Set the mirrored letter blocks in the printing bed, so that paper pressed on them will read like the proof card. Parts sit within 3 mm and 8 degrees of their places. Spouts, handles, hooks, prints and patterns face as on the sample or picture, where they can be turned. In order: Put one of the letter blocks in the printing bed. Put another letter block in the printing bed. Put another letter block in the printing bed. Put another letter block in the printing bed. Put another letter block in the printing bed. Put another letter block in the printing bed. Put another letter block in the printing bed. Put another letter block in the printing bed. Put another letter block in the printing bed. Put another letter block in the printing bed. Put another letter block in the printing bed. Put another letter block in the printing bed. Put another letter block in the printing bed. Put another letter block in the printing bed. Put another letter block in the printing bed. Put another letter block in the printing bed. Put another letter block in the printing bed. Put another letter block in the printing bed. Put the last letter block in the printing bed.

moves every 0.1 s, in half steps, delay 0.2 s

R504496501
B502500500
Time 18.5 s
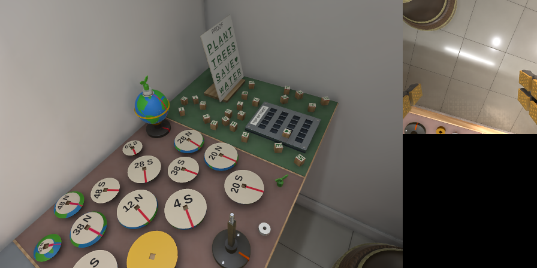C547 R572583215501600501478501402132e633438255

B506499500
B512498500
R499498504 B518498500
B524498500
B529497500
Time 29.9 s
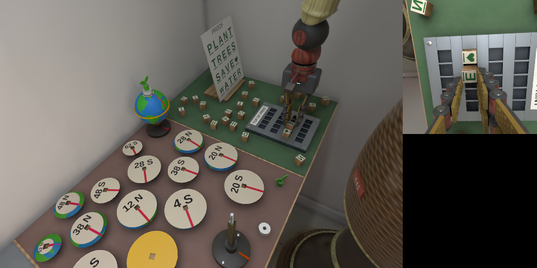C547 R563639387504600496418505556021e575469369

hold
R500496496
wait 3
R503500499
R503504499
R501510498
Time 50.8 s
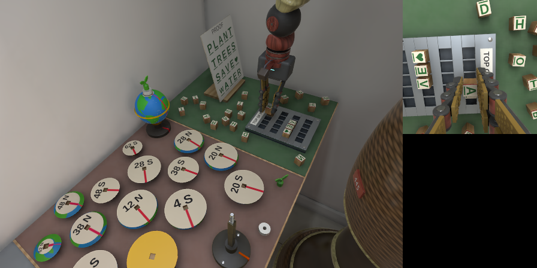C547 R545634399500600499418500557021e571468367

R501510498501498498500
R501522496
R501528496501498498500
R500522500
R503518499
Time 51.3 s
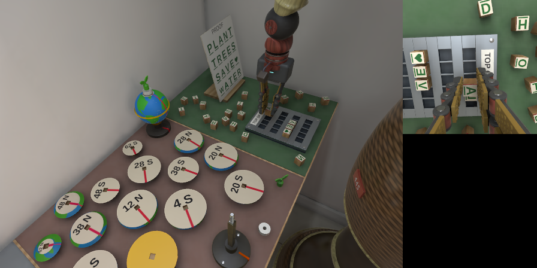C547 R545638399501600499417501556021e569472368

R503514497500500500510
R503508497500500500508
R501506498
hold
R501498498
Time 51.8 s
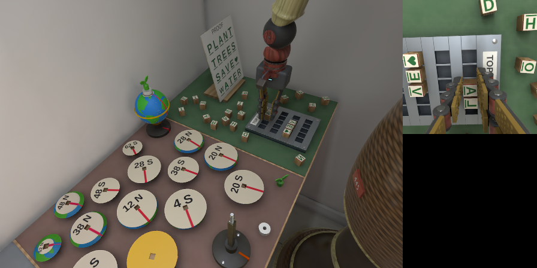C547 R545642399502600499417502556021e568475370

hold
hold
hold
hold
R501480498
R499464497
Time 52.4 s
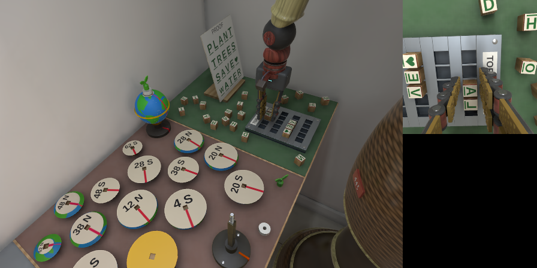C547 R545643399501600499417502556029e567475370

R487460501
R471470504
R436478517500502500500
R407486525500504500500
R389490534499504502500
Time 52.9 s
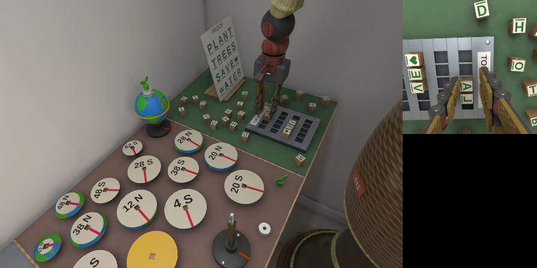C547 R541636400501600500417501556029e566471367

R386494537499504502500
R389494542
R390494545501504503500
R390494549501504503500
R391494553501504503500
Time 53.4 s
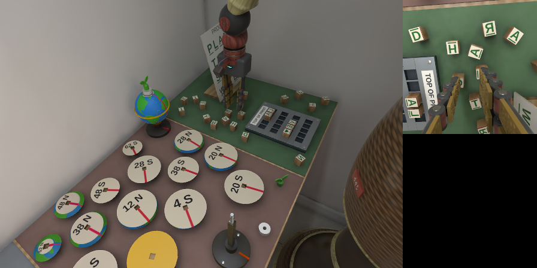C547 R512635411502600499419502558029e553480369

R393496559501504503500
R397498560501504503500
R402502562501504503500
R412504559
R437506543501502503500
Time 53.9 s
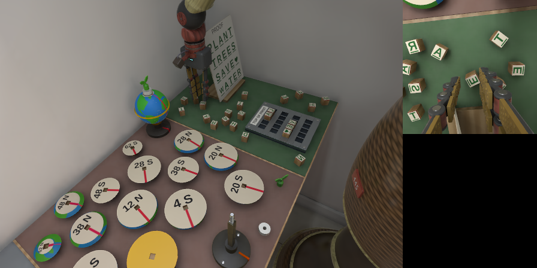C547 R481635428501600499421502562029e541498374

R462506527
R486502510
hold
hold
hold
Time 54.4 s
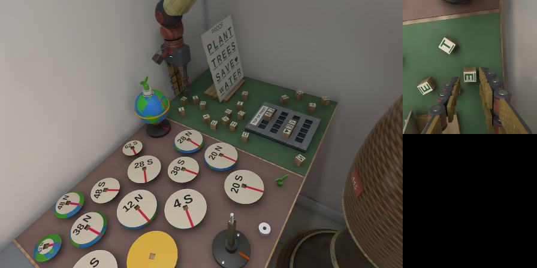C547 R471637435501600499422501563029e537509377

R502512501500502500500
R502526501
R503532497
R501524496502500501485
R501514496
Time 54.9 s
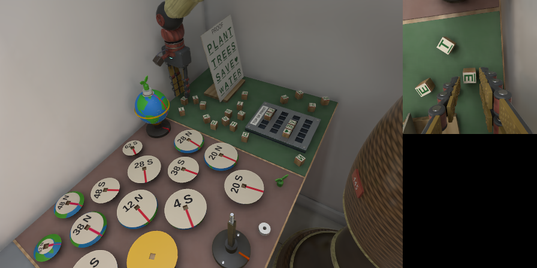C547 R471641435501600499423502563029e537514377

R503506497
hold
hold
hold
hold
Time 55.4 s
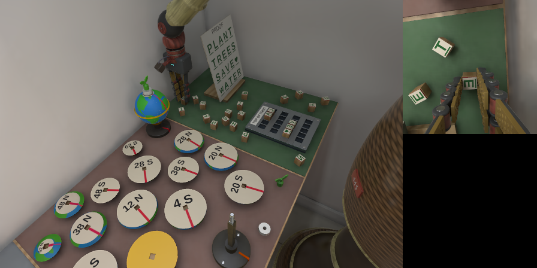C547 R471644435501600499422501563022e536515377

R501496496500500500492
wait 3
R503496497
hold
hold
R504474495
R506454496500498500500
R510440489500490500500e507468494
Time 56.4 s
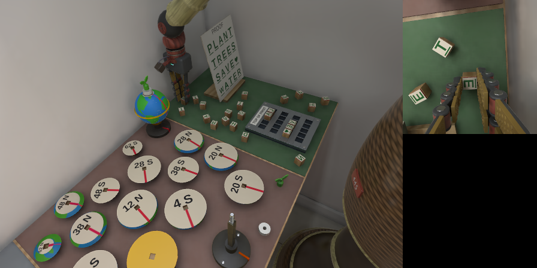C547 R471644435501600499422501563021e537514377

R524448477500476500500e509466486
R539456459500450500500
R556464446500428500500
R570478436500414500500
R577488437501408498500
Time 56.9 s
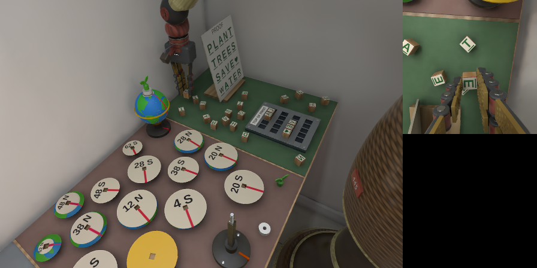C547 R479632427500600500406500534021e542497372

R580496438501406498500
R579496442499404497500
R581496447499404497500
R582496451499406497500
R586498453500406500500
